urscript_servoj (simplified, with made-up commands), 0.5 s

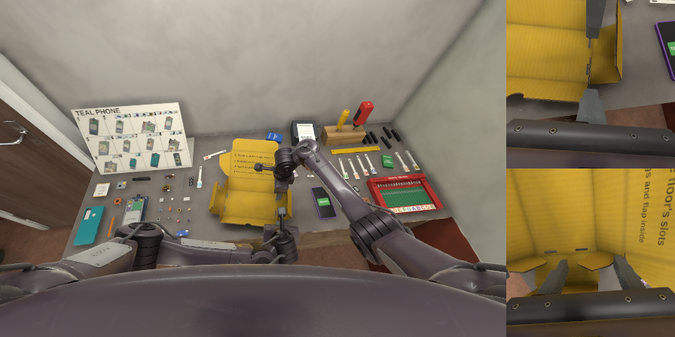R joints 30 10 -32 60 -69 -65 7, 498 -104 869, 1 0 -100, 100 -8 1, 67. L joints 29 8 -102 83 26 -71 73, 355 -96 861, 58 -6 -82, -9 -100 0, 0. Torso joints 915. Base. Head 0 57. Camera 123 -1 1613, 54 0 -84, 0 -100 0
right: servoj([0.5242, 0.1749, -0.5608, 1.0386, -1.2103, -1.1411, 0.1286])
right: rq_move(99)
left: servoj([0.5123, 0.1459, -1.7860, 1.4428, 0.4552, -1.2357, 1.2734])
left: rq_move(255)
set_torso([0.915])
set_base([0.000, 0.000, 0.0000])
set_head([-0.0004, 1.0000])

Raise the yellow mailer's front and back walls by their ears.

right: servoj([0.5278, 0.1711, -0.5603, 1.0221, -1.2123, -1.1382, 0.1237])
right: rq_move(100)
left: servoj([0.6357, 0.0754, -2.0288, 1.3663, 0.6623, -1.2470, 1.3232])
set_base([0.000, 0.000, 0.0001])
set_head([0.0019, 1.0000])
